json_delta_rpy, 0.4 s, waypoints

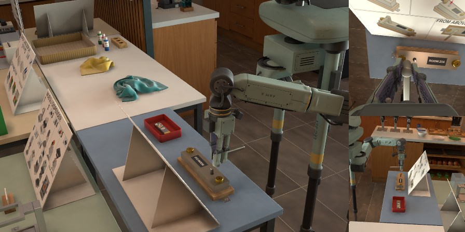R 552 236 932, 6 2 -100, 24 -97 -1, 22. Base. Camera 951 1172 1621, -24 -85 -47, -95 29 -4

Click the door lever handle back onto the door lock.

{"arm": {"position": {"x": 6.4, "y": -26.7, "z": -25.4}, "rotation": {"roll": -1.4, "pitch": 3.1, "yaw": -4.7}, "grip": 0.11}}
